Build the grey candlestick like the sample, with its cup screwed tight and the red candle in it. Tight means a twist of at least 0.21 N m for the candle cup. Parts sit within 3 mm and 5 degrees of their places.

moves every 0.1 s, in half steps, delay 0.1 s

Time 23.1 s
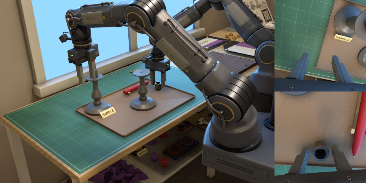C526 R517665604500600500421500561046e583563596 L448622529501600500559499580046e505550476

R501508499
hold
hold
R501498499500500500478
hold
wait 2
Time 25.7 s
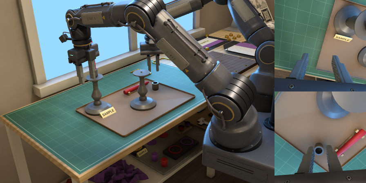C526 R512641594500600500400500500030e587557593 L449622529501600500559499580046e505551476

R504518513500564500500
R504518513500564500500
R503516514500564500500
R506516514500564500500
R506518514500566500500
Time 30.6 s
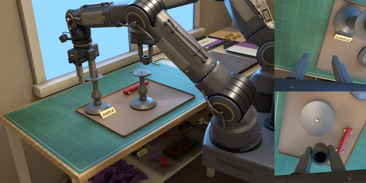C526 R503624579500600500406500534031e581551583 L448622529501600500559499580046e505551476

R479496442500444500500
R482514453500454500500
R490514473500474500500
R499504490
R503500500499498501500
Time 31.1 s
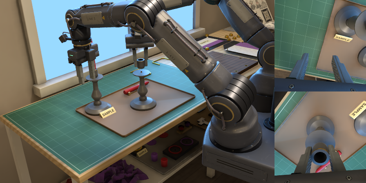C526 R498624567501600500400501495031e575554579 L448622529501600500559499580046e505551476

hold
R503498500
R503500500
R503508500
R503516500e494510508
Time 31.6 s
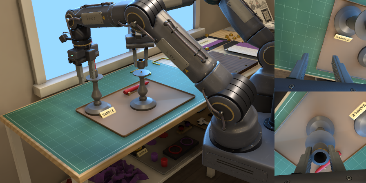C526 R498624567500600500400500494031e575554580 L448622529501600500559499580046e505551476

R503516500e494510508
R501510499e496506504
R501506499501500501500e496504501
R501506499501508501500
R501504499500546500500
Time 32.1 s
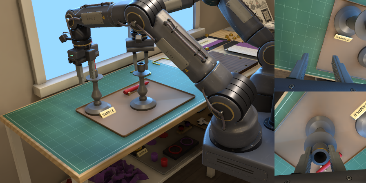C526 R498628567500600500400500495032e575555581 L448622529501600500559499580046e505550476

R501500499500588500500
R503500497500608500500
R501500499500610500500
R501500499500612500500
R501500499500610500500
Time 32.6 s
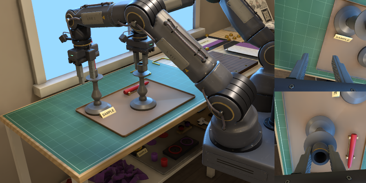C526 R498628567500600500432500573031e574552576 L449622529501600500559499580046e505550476

R501500499500608500500
R501500499500610500500
R501500499500612500500
R501500499500610500500e496494482
R501500499500612500500
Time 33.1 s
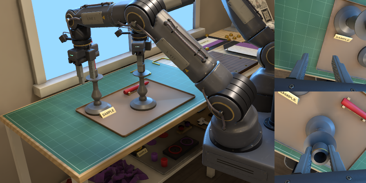C526 R498628567500600500529500596031e574548569 L449622529501600500559499580046e505550476

R501500499500608500500
R501500499500612500500
R503500500500612500500
R503500500500610500500
R503500500500610500500
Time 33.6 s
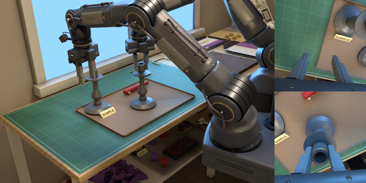C526 R498628567500600500597500523031e573545563 L448622529501600500559499580046e505551476

R503500500500610500500
R501500499500612500500
R501500499500608500500
R503500500501610501500
R504500499501610501500
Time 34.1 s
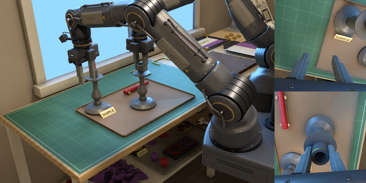C526 R498628567500600500569500428031e572544554 L448622529501600500559499580046e505551476

R504500499500602500500e493502479
R503500497500564500500
hold
R503500500500504500500
hold
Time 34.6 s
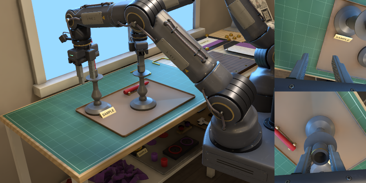C526 R498629567500600500516500401031e571543549 L448622529501600500559499580046e505551476

hold
R504500499500490500512
R503500497500476500500
R503500497500442500500
R503500497500408500500
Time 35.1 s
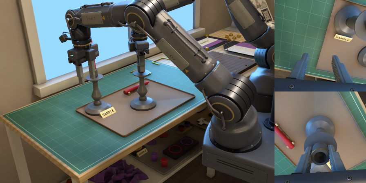C526 R498629567500600500528500404031e571543550 L448622529501600500559499580046e505551476

R504500499500392500500
R501498501500390500500
R501496501500390500500
R501496501500388500500
R503498500500390500500
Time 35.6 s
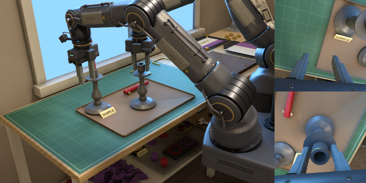C526 R499628567500600501597500474043e572544557 L448622529501600500559499580046e505551476

R503500500500392500500
R503498500500390500500
R503498500500390500500
R503498497500390500500
R501498499500388500500
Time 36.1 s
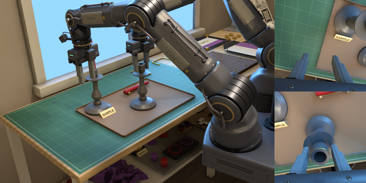C526 R499629567500600501571500570043e574546565 L448622529501600500559499580046e505551476

R503498500500390500500
R503500500500388500500e500518534
R503500500500390500500
R503500500500388500500
R501498499500390500500
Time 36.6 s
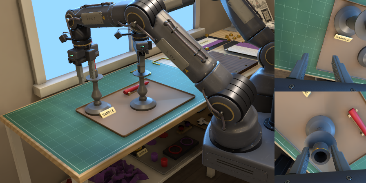C526 R499628567499600500474500597043e575549573 L448622529501600500559499580046e505551476

R501498499500390500500
R503498500500392500500
R503500500500390500500
R501500499500390500500
R501500499500388500500
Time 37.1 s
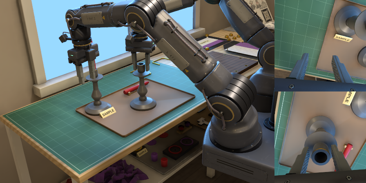C526 R499629567500600500404500526043e575553579 L448622529501600500559499580046e505551476

R503498500501390501500
R503498500501390501481
R503498500500392500500e494524523
R501500499500398500500
R503500500500434500500
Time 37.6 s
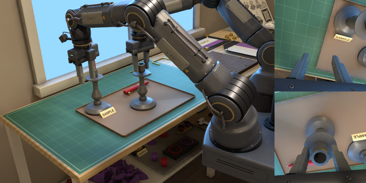C526 R499628567500600500428500430043e574558584 L448622529501600500559499580046e505551476

R504498499500476500500
R501498499
hold
hold
R501498499500502500490
hold
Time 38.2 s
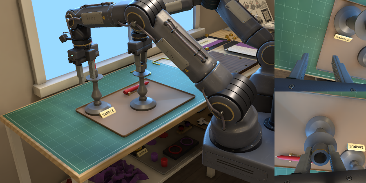C526 R499629567500600500443500418031e574559586 L449622529501600500559499580046e505551476

hold
R501498499500544500500
R501498499500588500500
R501500499500604500500
R503500500500602500500
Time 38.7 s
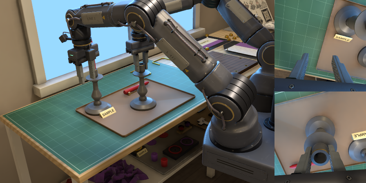C526 R499629567500600500414500449031e574558584 L449622529501600500559499580046e505551476

R503500500500602500500
R503500500500606500500e497490486
R503500500500604500500
R504500499500604500500
R504500499500604500500
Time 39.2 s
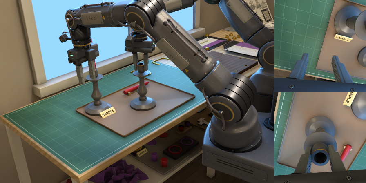C526 R498629567500600500410500543031e575553579 L448622529501600500559499580046e505550476

R504500499500604500500
R504500499500602500500
R504500499500602500500
R504500499500606500500
R504500499500606500500
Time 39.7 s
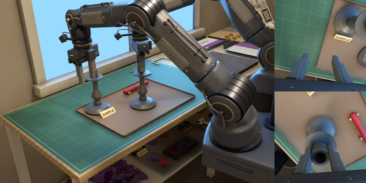C526 R498629567500600500486500599031e574549573 L448622529501600500559499580046e505550476

R504500499500602500500
R504500499500602500500
R504500499500604500500e494496483
R503500497500606500500
R503500497500602500500
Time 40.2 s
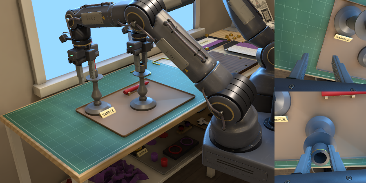C526 R498629567500600500575500566031e574546566 L448622529501600500559499580046e505550476

R503500497500604500500
R503500497500604500500
R503500497500604500500
R503500497501604501500
R503500497501606501500
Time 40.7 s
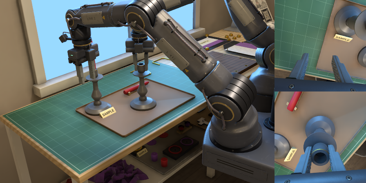C526 R499629567500600500597500474031e573544559 L448622529501600500559499580046e505550476

R503500497500602500500
R503500497500604500512
R501500496500604500500
R503500497500590500500
R501500499500514500500
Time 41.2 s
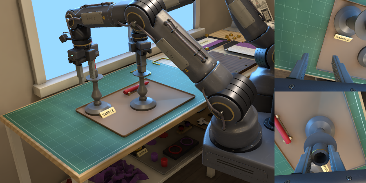C526 R499629567500600500534500406031e571543551 L448622529501600500559499580046e505551476

R501500499500434500500
R503498500501396501500
R503498500501390501500e507504538
R503498500500388500500
R501498501500388500500
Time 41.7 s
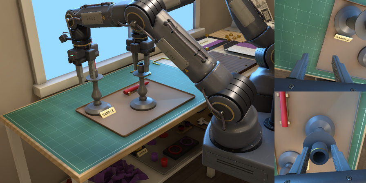C526 R499629566500600501585501448043e572543555 L448622529501600500559499580046e505551476

R503498500500390500500
R503498500500390500500
R503498500500390500500
R501498499500388500500
R501498499500390500500
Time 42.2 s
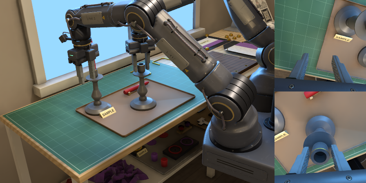C526 R499629567499600500588500548043e574545564 L448622529501600500559499580046e505550476

R503498500500390500500
R503498500500388500500
R503500500500392500500
R503500500500392500500
R503500500501388499500
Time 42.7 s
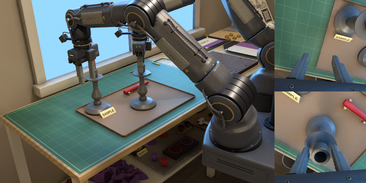C526 R499629567500600500502500600043e574548571 L448622529501600500559499580046e505550476

R501498499500390500500
R501498499500392500500
R503498500501390501500e500520528
R503500500500388500500
R503500500500390500500
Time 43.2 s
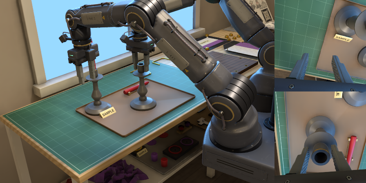C526 R499629567500600500415500552043e575552577 L448622529501600500559499580046e505551476

R501498499500388500500
R503498500500388500500
R503498500500388500500
R503500500500388500500
R501500499500392500481
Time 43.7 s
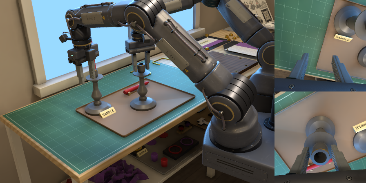C526 R499629567500600500413500451043e574557583 L448622529501600500559499580046e505551476

R501498499500392500500
R503498500500398500500e497522520
R503500500500436500500
hold
hold
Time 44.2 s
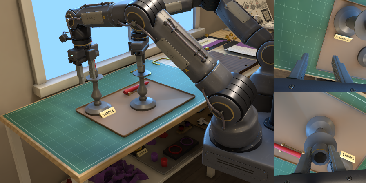C526 R499629567500600500474500403031e574561587 L449622529501600500559499580046e505550476

R501500499500500500491
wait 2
R501500499500546500500
R501500499500594500500
R501500499501612501500
R501500499500612500500
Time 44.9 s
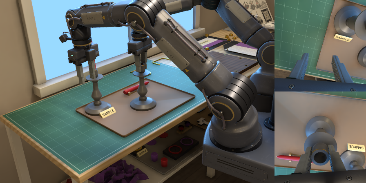C526 R499629567500600500435500424031e574559586 L449622529501600500559499580046e505550476

R501500499500608500500
R501500499500612500500e499488484
R501500499500610500500
R503500500500608500500
R503500500500610500500
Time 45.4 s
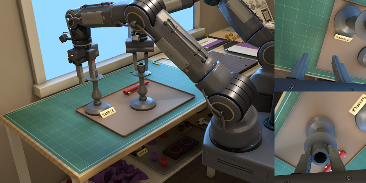C526 R498629567500600500402500519031e574555580 L448622529501600500559499580046e505550476

R504500499500604500500
R504500499500580500500
R504500499500552500500
R504500499500540500500
R504500499500536500500
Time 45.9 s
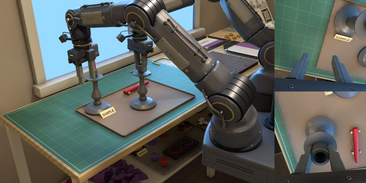C526 R498629567500600500441500581031e575551575 L448622529501600500559499580046e505550476

R504500499500536500500
R504502499500542500500
R504502499500566500500
R504502499500594500500e496496484
R504502499500606500500
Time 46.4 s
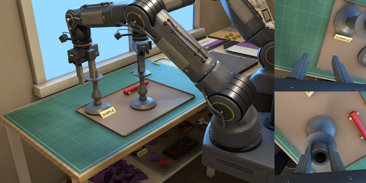C526 R498629567499600500488500599031e574549572 L448622529501600500559499580046e505550476

R504502499500608500500
R504502499500612500500
R503502497500610500500
R503502497500608500500
R504502496500612500500
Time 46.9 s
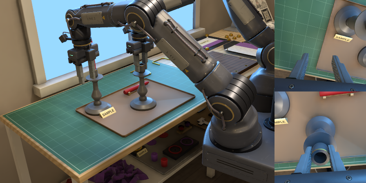C526 R498629567499600500579500561031e574546566 L448622529501600500559499580046e505551476

R504502496500610500500
R503502497500608500500
R503502497500610500500
R503502497500610500500e492498477
R501502496500610500500
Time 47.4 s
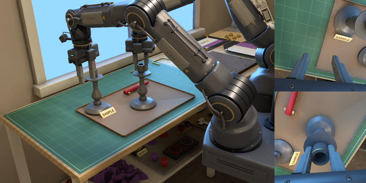C526 R499629567500600501592500461031e573544558 L449622529501600500559499580046e505551476

R501502496500610500512
R501502496500610500500
R501500496500596500500
R501500496500516500500
R501500499501434501500
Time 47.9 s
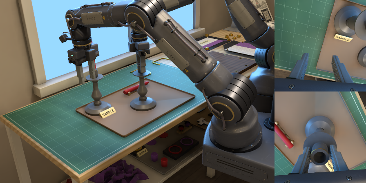C526 R499629567500600500526500403043e571543550 L448622529501600500559499580046e505551476

R504500501500396500500
R504498501500388500500
R503496500500388500500
R501498499500388500500
R503500500500388500500
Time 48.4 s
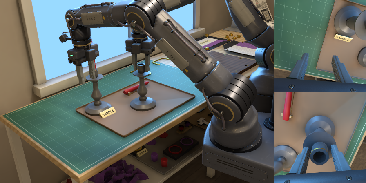C526 R499629566500600501594500467043e572544557 L448622529501600500559499580046e505551476

R501498501500390500500
R503498500500390500500
R501498499500390500500e501514535
R503498500500390500500
R503498500500392500500
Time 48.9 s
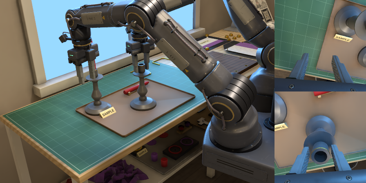C526 R498629566499600500576500566043e574546565 L448622529501600500559499580046e505551476

R501500499500390500500
R503500500500392500500
R503500500501390499500
R503498500501390499500
R501498499500390500500
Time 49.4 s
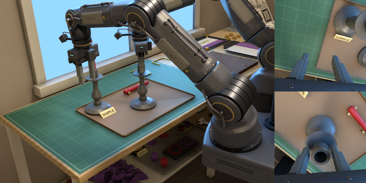C526 R499629567500600500481500598043e574549572 L448622529501600500559499580046e505551476

R503498500500390500500
R503500500500388500500
R501500499500390500500
R503498500500390500500
R503498500500390500500e497522525
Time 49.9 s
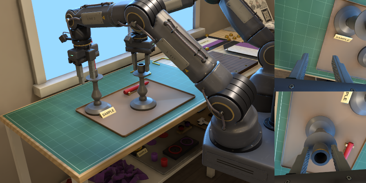C526 R499629567500600500406500533043e574553578 L448622529501600500559499580046e505551476

R501498499500388500500
R503500500500390500500
R503500500500390500500
R503498500500390500481
R501498499500388500500
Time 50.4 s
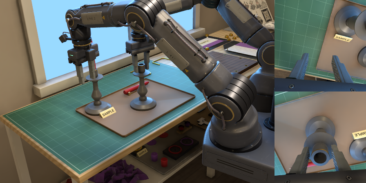C526 R499629567500600500424500435043e574558584 L448622529501600500559499580046e505551476

R501500499500398500500
R503500500500438500500e497518514
R501498499500478500500
R501498499500496500500
R501498499500500500491
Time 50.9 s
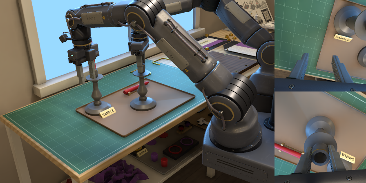C526 R499629567501600500474501403031e574562587 L448622529501600500559499580046e505551476

hold
hold
R501500499500546500500
R501500499501594501500
R501500499501610501500
R501500499500608500500
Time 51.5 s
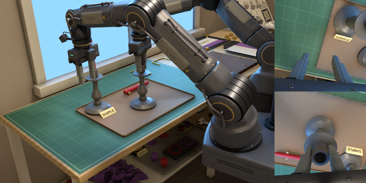C526 R499629567500600500443500418031e574560586 L449622529501600500559499580046e505550476

R501500499500608500500
R501500499501608501500
R501500499501610501500e499488484
R503500500500612500500
R503500500500610500500
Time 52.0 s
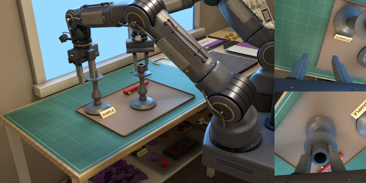C526 R498629567500600500400500508031e574555580 L448622529501600500559499580046e505551476

R504500499500610500500
R504500499500612500500
R504500499500608500500
R504500499500612500500
R504500499500612500500
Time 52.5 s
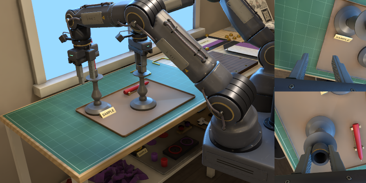C526 R498629567500600500456500590031e574550574 L448622529501600500559499580046e505551476

R504500499500610500500
R504500499500610500500
R503500497500608500500e494494480
R503500497500610500500
R503500497500610500500
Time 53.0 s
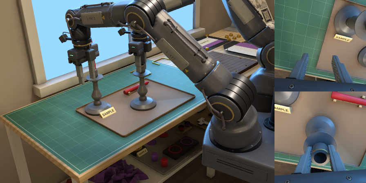C526 R498629567500600500557500582031e574547568 L448622529501600500559499580046e505550476

R503500497500612500500
R503500497500610500500
R503500497500608500500
R503500497500610500500
R503500497500608500500
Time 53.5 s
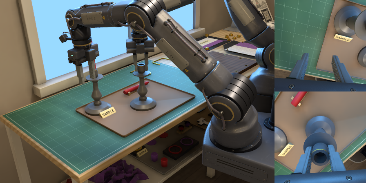C526 R499629567500600500600500491031e573544560 L448622529501600500559499580046e505550476

R501500496500608500500
R501500496500612500512
R501500496500608500500
R501500496500596500500e492502480
R501500496500518500500
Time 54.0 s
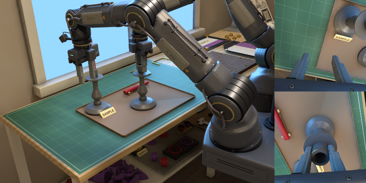C526 R499629567500600500544500410031e571543551 L449622529501600500559499580046e505551476

R501500499500436500500
R503498503500398500500
R504498501500388500500
R503498500500388500500
R503498500500390500500
